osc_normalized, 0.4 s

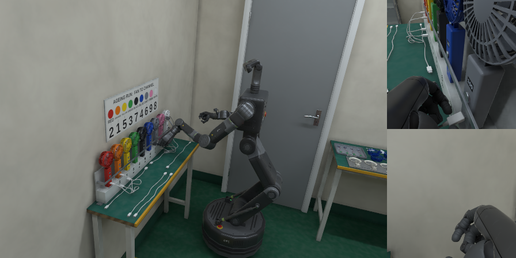R 444 -239 160, 66 34 -67, 67 -66 34, 12, tips 17 28 106, 18 66 108, 6 43 74, -10 40 66, -21 39 59. L 614 215 87, 60 2 -80, 4 -100 0, 8, tips 17 -31 106, 18 -63 108, 7 -44 74, -10 -40 66, -22 -39 59. Base. Camera -223 1965 1023, 29 -88 -38, -94 -34 7

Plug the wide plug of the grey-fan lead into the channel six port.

[0.000, 0.000, 0.000, 0.000, 0.000, 0.000, 0.73, 0.000, 0.000, 0.000, 0.000, 0.000, 0.000, 0.000, 0.000, 0.000, 0.000, 0.000, 0.000, 0.000, 0.000, 0.000, 0.006, -0.005, -0.012, 0.012, -0.128, 0.160, 0.99, -0.001, -0.032, 0.000, 0.007, 0.046, 0.002, 0.000, 0.000, 0.000, 0.000, 0.000, 0.000, 0.000, 0.000, 0.000, 0.000, 0.000, 0.000]
